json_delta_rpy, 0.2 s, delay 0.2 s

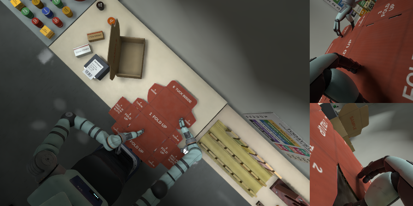R 686 -133 822, 43 46 -78, 18 80 57, 51, tips 13 7 104, 18 70 106, 3 71 105. L 428 36 792, 22 0 -98, -85 48 -19, 81, tips 12 11 103, 18 -89 104, 3 -90 105. Base. Camera 589 11 2084, 5 6 -100, 70 -71 0

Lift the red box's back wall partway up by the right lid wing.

{"right": {"position": {"x": -5.5, "y": -2.3, "z": 8.1}, "rotation": {"roll": 2.2, "pitch": -3.8, "yaw": 2.3}, "grip": 0.62}, "left": {"position": {"x": 0.4, "y": -0.2, "z": -3.2}, "rotation": {"roll": 0.1, "pitch": 6.1, "yaw": 0.1}, "middle": {"middle_x": 0.9, "middle_y": 0.8, "middle_z": 0.1}}}
